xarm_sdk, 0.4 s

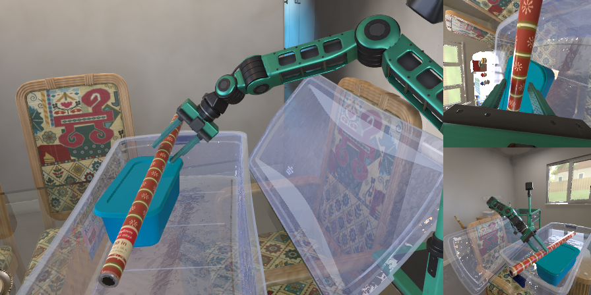R 780 645 169, 11 75 -65, -13 -63 -76, 60. Camera -355 660 655, 91 -15 -40, -19 -98 -6
arm.set_servo_cartesian([780.2, 645.5, 168.9, -130.3, 1.3, -9.7])
arm.set_gripper_position(398)

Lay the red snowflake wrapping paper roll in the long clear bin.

arm.set_servo_cartesian([780.3, 645.6, 169.2, -130.2, 1.3, -9.7])
arm.set_gripper_position(173)
